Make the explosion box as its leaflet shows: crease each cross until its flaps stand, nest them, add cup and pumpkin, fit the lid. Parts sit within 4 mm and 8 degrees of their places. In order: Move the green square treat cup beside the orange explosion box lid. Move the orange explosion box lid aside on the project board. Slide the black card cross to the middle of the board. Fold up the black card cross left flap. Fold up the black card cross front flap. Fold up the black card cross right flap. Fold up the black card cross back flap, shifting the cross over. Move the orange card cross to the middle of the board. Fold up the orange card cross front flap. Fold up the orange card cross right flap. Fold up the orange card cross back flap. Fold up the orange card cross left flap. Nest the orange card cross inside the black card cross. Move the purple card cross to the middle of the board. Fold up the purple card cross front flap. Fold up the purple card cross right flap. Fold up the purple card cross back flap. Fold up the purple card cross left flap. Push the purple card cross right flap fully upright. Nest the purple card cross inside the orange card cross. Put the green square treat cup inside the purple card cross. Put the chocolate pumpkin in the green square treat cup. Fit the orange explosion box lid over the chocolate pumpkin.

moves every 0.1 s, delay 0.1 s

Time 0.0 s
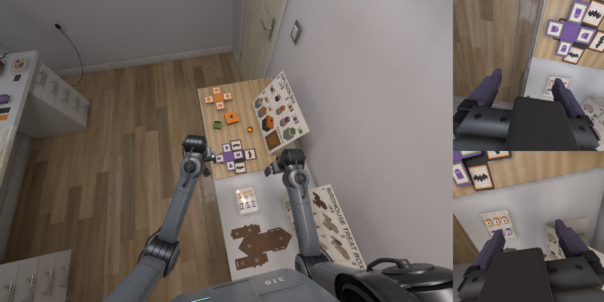C569 R561699300500600500598500521094e567650210 L472687307500600500598500521094e449646220

hold
B501501498
B504504492
B507507483
B511511475
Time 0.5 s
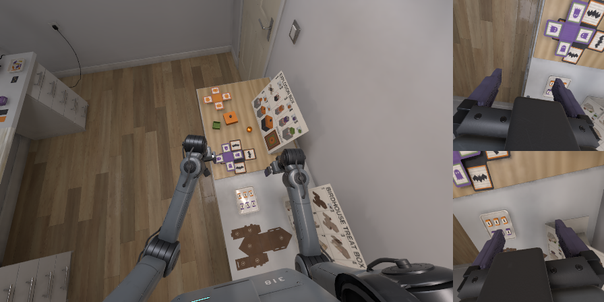C569 R561699300500600500598500519094e566650209 L472687308500600500598500519094e449646222

B515515467
B518518459
B521521452
B524524446
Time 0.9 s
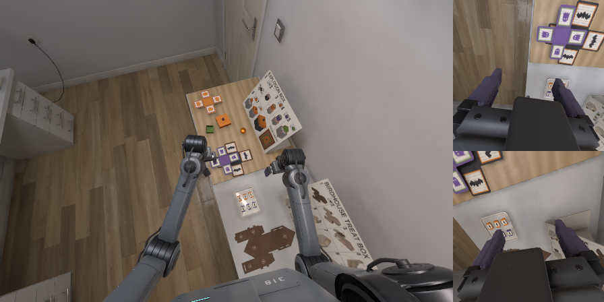C569 R564699297500600500598500519094e570650207 L475687305500600500598500519094e452646217

B528526440
B530528435
B532530430
B534532426
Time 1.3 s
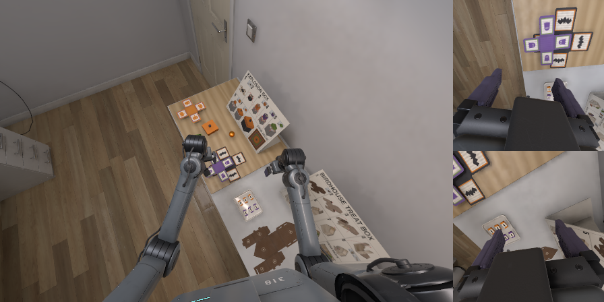C569 R565701303500600500599500516094e566652212 L476689314500600500599500516094e449648229

B536533423
B537534420
B537534419
B538534418
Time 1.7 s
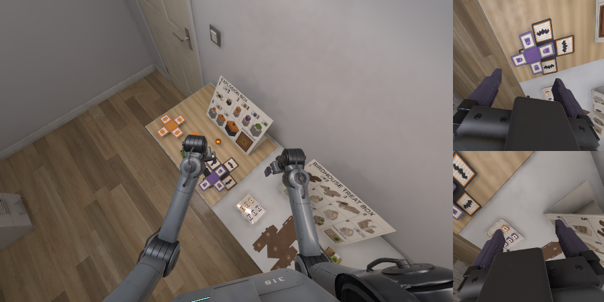C568 R563698303500600500599500514094e564649212 L475686316500600500599500514094e447645231

B538534419
B537534420
B536534422
B534532424
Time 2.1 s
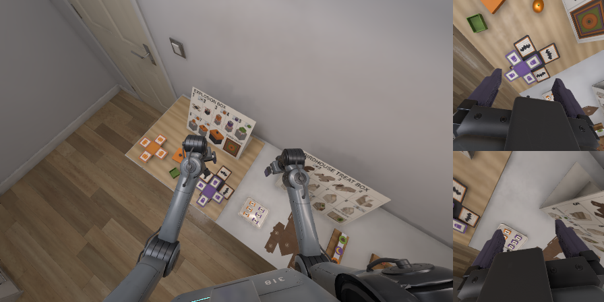C568 R563699297500600500599500513094e562650206 L475687310500600500599500514094e446647226

B533531427
B531529432
B529527438
B526524444
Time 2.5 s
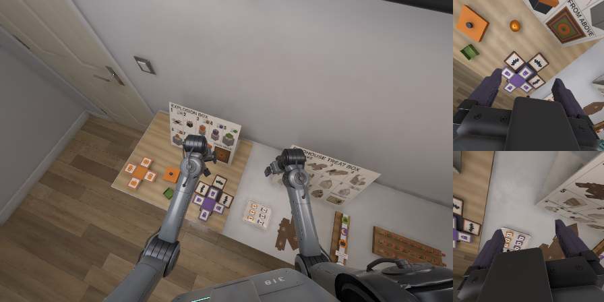C569 R566695300500600500599500515094e568646210 L478683312500600500599500515094e451642227

B522522450
B519519456
B516516463
B513513471
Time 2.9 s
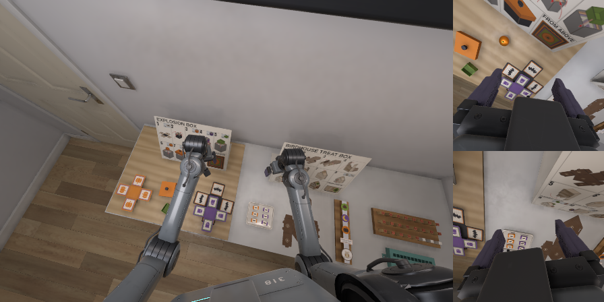C568 R562698302500600500598500520094e569649212 L473686310500600500598500520094e451645222

B509509479
B505506488
hold
hold
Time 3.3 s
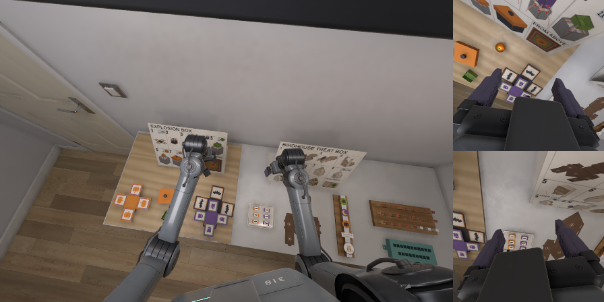C569 R562698299500600500598500520094e567649209 L473685307500600500598500520094e450645221

hold
hold
hold
hold
L497503498500498500500
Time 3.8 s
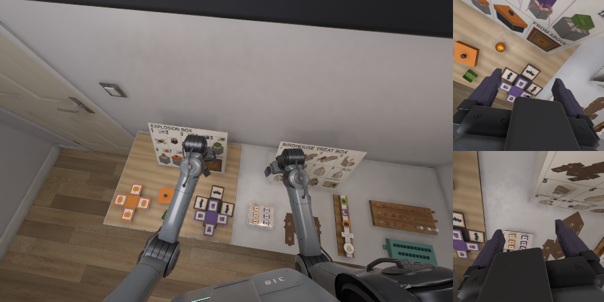C569 R562698299500600500598500520094e567648209 L473686307500600500598500520094e450645221

L491511495500495499500
L482521489500490497500
L473530482500486496500e503507471
L464539474500482497500e504508463
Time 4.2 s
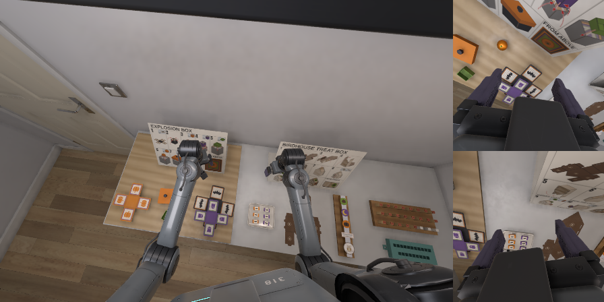C569 R562698299500600500598500520094e567649209 L467692304503600500595497531094e449646217

L456545464500478497500
L448548454499475498500
L444548444499474500500
L443545436499475501500e501499449
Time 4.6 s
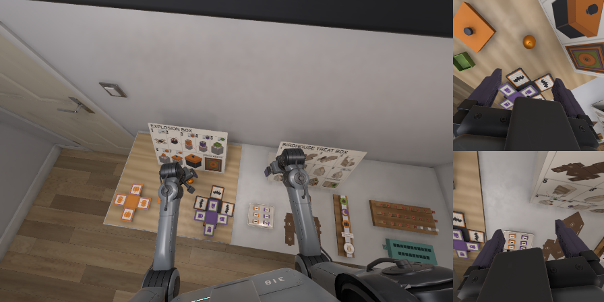C569 R562697299500600500598500520094e567648209 L447712287507600501579494561094e451649199

L445539432499477502500
L449530434499480503500
L459522442499483504500e500493463
L469514454499487504500e496493471
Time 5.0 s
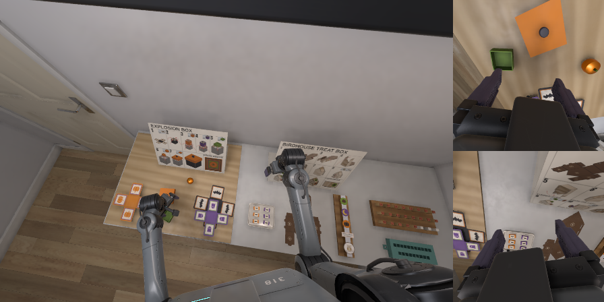C569 R562697299500600500598500520094e567648209 L424727258503600501555497584094e453647179

L478508469499492503500e497495482
L491503486e499498492
Le499500498
hold
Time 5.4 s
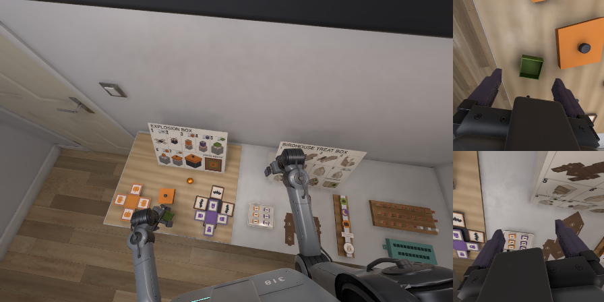C569 R562698299500600500598500520094e567648209 L416731247500600500546500589094e452645170

hold
L501510501500500500460
L502520502500499500460
L502528503500499500460
L503531503
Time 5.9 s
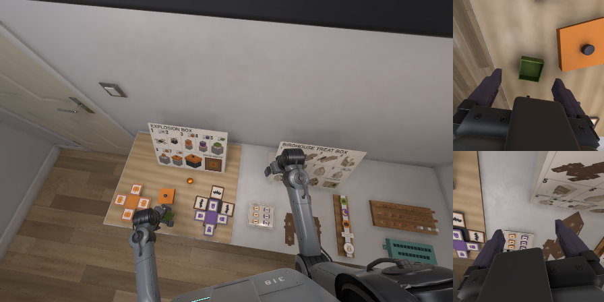C569 R562698299500600500598500520094e567648209 L416735247500600500545500589094e450646171

L502527501500499500460
L501520501500500500460
L500511500500500500460
L500504500500500500490
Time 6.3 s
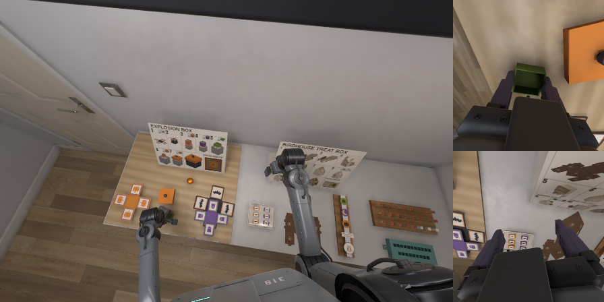C569 R562697299500600500598500520094e567648209 L417746248500600499545500589049e447647175

L500504500500500500490
L500504500500500500490
L500504500501500500490
hold
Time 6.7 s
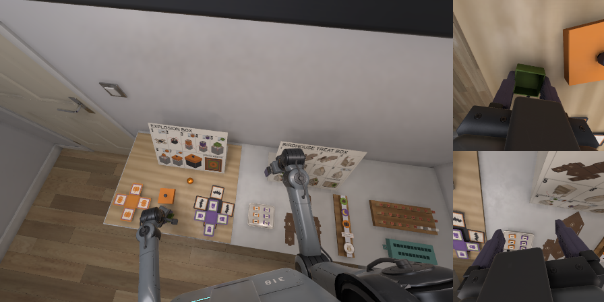C569 R562698299500600500598500520094e567649209 L417746248500600500545500589047e447647175

L500504500500500500500
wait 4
L500499499
L500490499
L499477502
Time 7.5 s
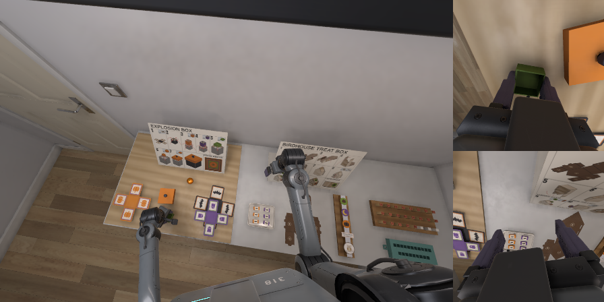C569 R562698299500600500598500520094e567649209 L417746248500600500545500589046e447647175

L496467507
L490470517
L480483531
L474494542
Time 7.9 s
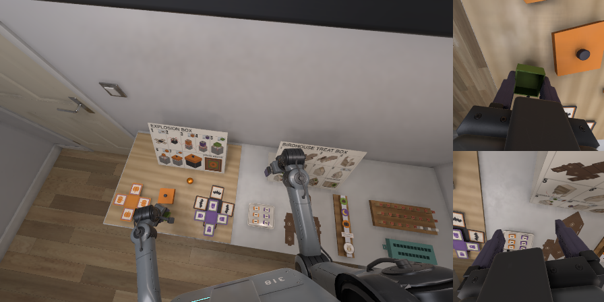C569 R562697299500600500598500520094e567648209 L415735251500600500545500589046e449647175

L472498544
L473499543
L473500543
L473500543
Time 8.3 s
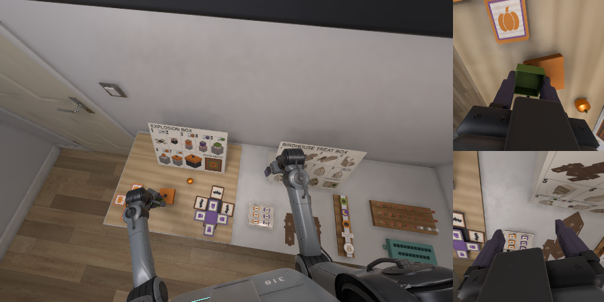C569 R562697299500600500598500520094e567648209 L404733270500600500545500589046e441649194

L473500543
L478506535
L486515524
L494521511
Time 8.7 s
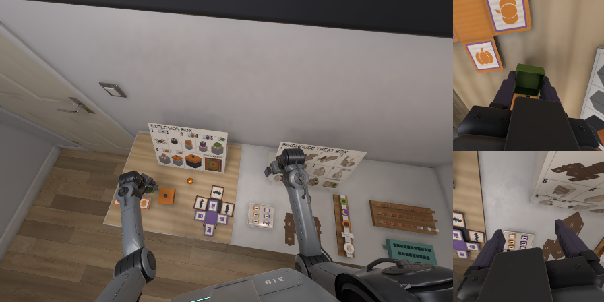C569 R562697299500600500598500520094e567649209 L392734288500600499545500589046e430646213

L497522503
L499520500
L500519500
L500514500
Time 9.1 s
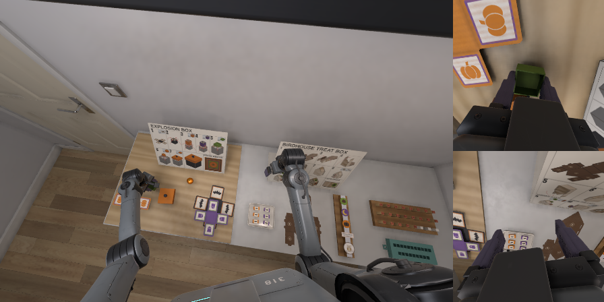C569 R562697299500600500598500520094e567648209 L390744291500600500545500589046e426642222

L500506500
hold
hold
L501503499500500500516
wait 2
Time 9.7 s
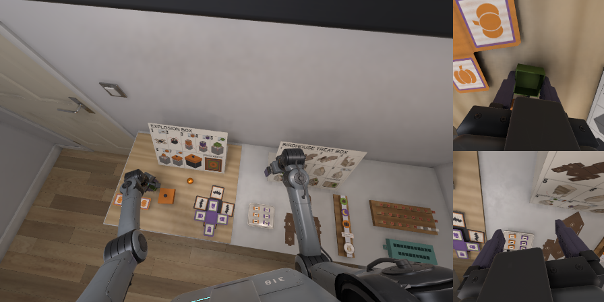C569 R562698299500600500598500520094e567648209 L390746291500600499545500589046e424641225

hold
hold
hold
L500496501
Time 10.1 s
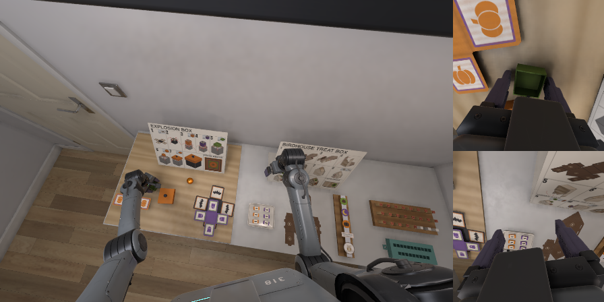C569 R562697299500600500598500520094e567649209 L391747291500600500545500589062e424641225

L500491500
L500488500
L500487500
L500489500
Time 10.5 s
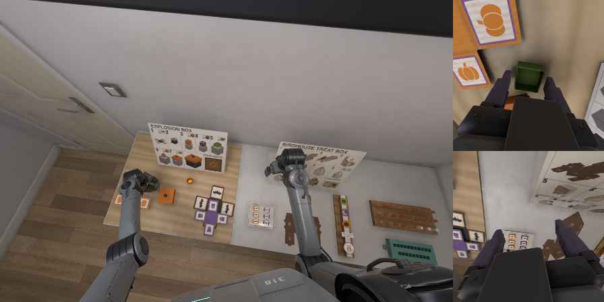C569 R562697299500600500598500520094e567648209 L390743291500600500545500589062e426642222

hold
L500499500
hold
hold
L500493500e499501494
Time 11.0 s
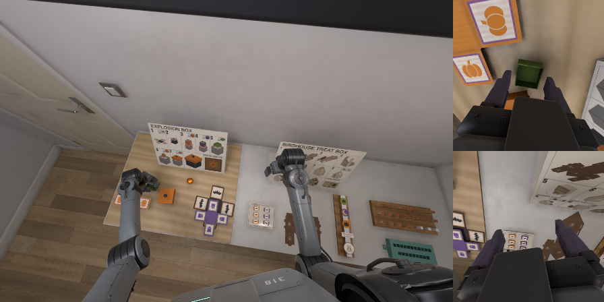C569 R562697299500600500598500520094e567648209 L390741291500600500545500589062e426643221

L500485500
L500478499
L501472500
L500469500
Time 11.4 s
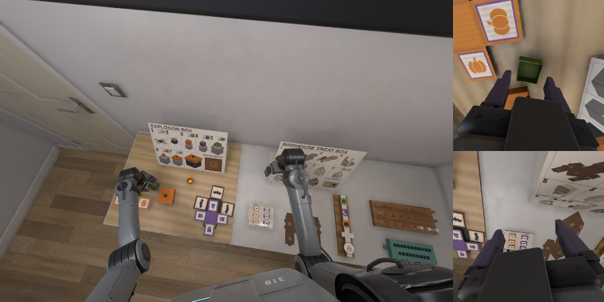C569 R562697299500600500598500520094e567649209 L390735291500600500545500589062e427644217

L500470500
L500476500
L500483500
L500491500
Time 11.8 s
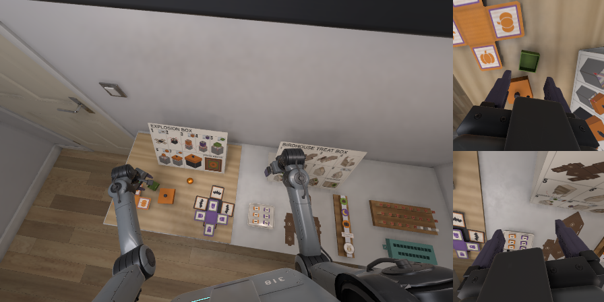C569 R562697299500600500598500520094e567649209 L390721291500600500545500589062e431646213

hold
hold
B500500499
B498502491
B496507476
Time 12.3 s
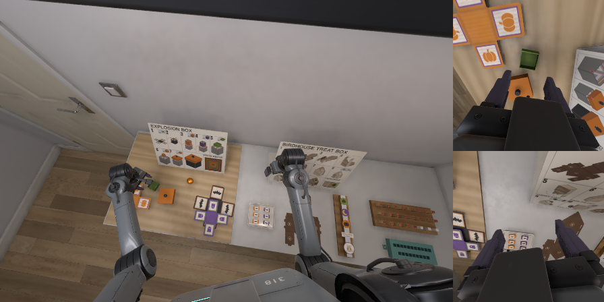C569 R562697299500600500598500520094e567649208 L391720291500600500545500589062e431646214

B493512459
B491515445
B490517437
B489518434
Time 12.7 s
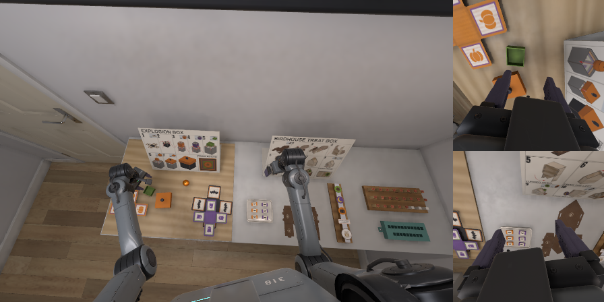C568 R564698300500600500598500519094e568649210 L392721293500600500545500589062e432646215

B489517437
B491515445
B493512457
B496508473
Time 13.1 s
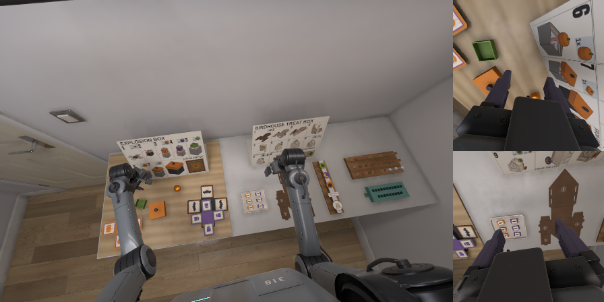C569 R564699300500600500598500518094e567650210 L393722296500600499547501588062e432647217

B499503489
hold
hold
hold
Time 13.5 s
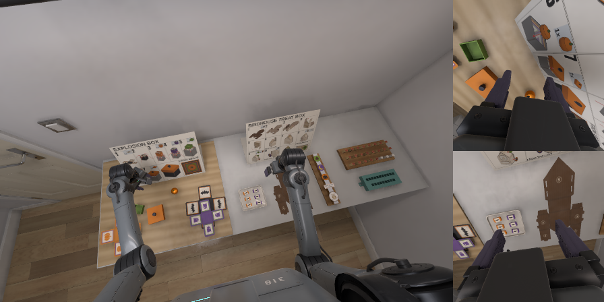C569 R562699300500600500598500522094e569650210 L391722289500600500543500590062e433647211

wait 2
R500501500 L500501500
R500506500e500506500 L500506500e500506500
R500512500e500513500 L500512500e500513500
R500515500e500517500 L500515499e500517500
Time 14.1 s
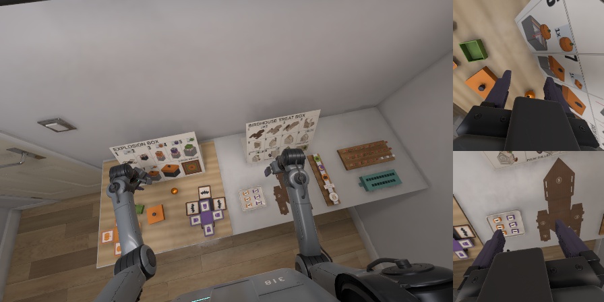C569 R562701300500600500598500522094e569653209 L391724289500600500543500590062e433650211

R500512500e500513500 L500512500e500513500
Re500506500 L500506500e500506500
R500501500
hold
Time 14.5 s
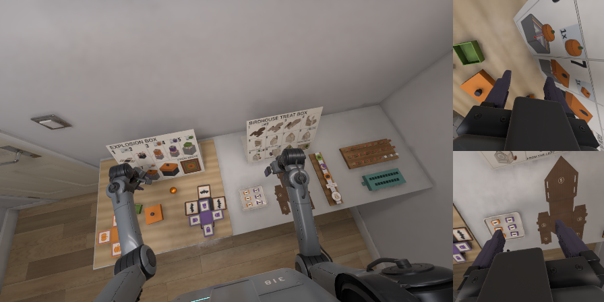C569 R559701298500600500598500520094e565652208 L388724289500600500544500590062e429650212

hold
hold
L502501491500495500500
L505502481500489500500
L508505468500483500500
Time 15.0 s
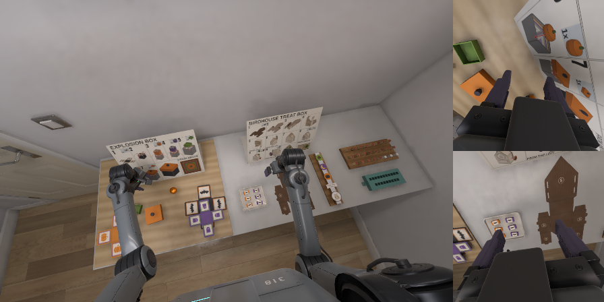C569 R559701299500600500598500520094e565652208 L388724288500600500542500591062e430650210

L510506460500478500500
L512506453500475500500
L512506451500473500500
L511506453500474500500
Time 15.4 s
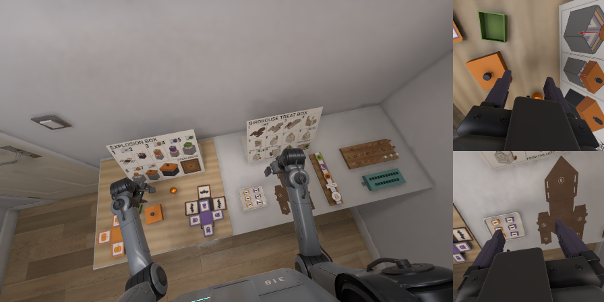C569 R559701298500600500598500520094e565652208 L393726269500600500506500600062e443653192

L510506457500476500500
L508505466500481500500
L506503476499487500500
L503501488499493501500
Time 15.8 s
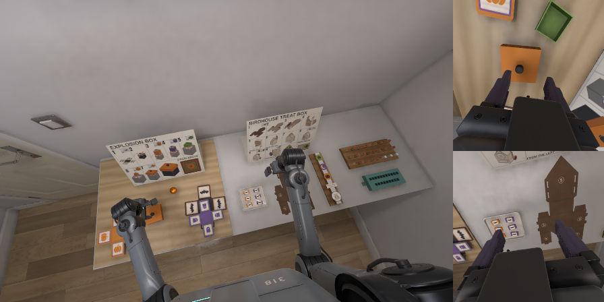C569 R559701298500600500598500520094e565652208 L397728253501600501476500597062e452652184

hold
L500500500500500500500
hold
hold
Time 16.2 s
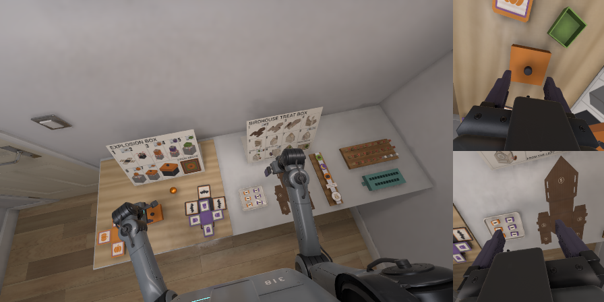C569 R559701298500600500598500520094e565652208 L398729250500600500470500595062e453651181

L500507500
L500514499
L500518499
L500519500
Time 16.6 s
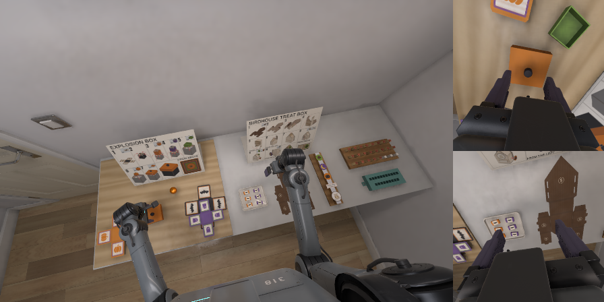C569 R559701298500600500598500520094e565652208 L398732249500600500470500595062e453652182

L500518500
L500514500
L500508500
hold
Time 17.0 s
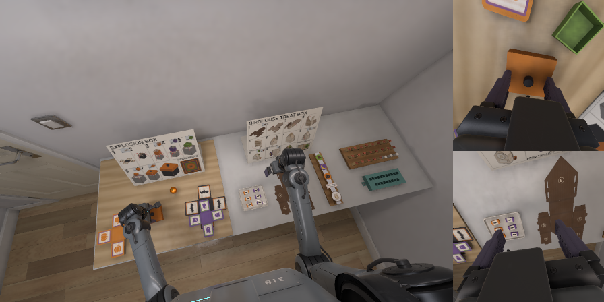C569 R559701298500600500598500520094e565652208 L398739249500600500470500595062e452652184

hold
hold
L500500500500500500460
L500500500500500500460
L500500500500500500460
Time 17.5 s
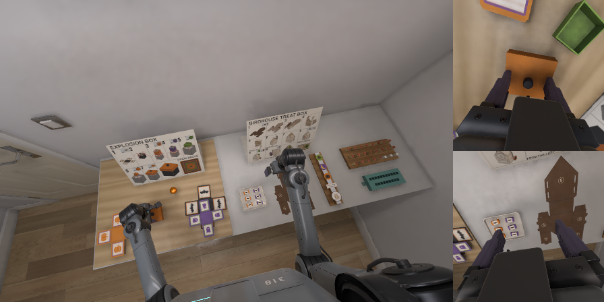C569 R559701298500600500598500520094e565652208 L398740249500600500470500595060e452652185

L500500500500500500460
L500500500500500500460
L500500500500500500470
hold
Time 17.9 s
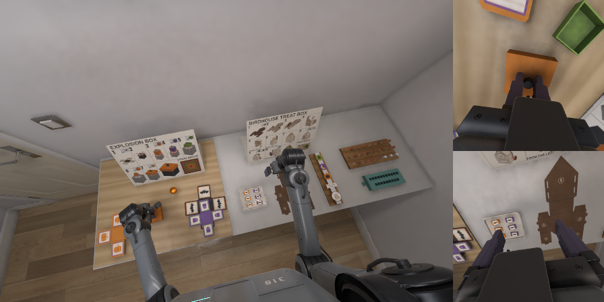C569 R559701298500600500598500520094e565652208 L398740249500600500470500595022e452652185

hold
hold
hold
L500495500
L500486500
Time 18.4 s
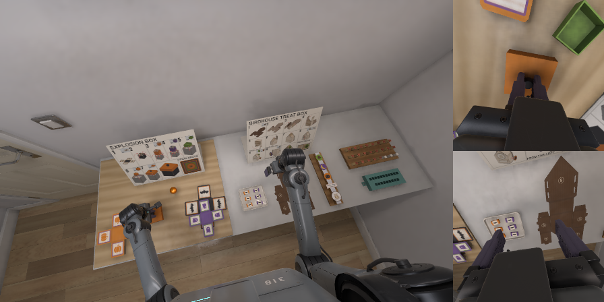C569 R559701298500600500598500520094e565652208 L398740249500600500470500595017e452652185

L494480503
L482478508
L469482515
L460491520
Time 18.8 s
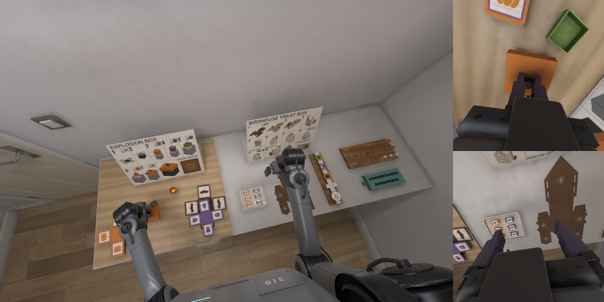C569 R559701298500600500598500520094e565652208 L394732251500600500470500595017e451652185

L456498522
L454500522
L454500522
L454499522
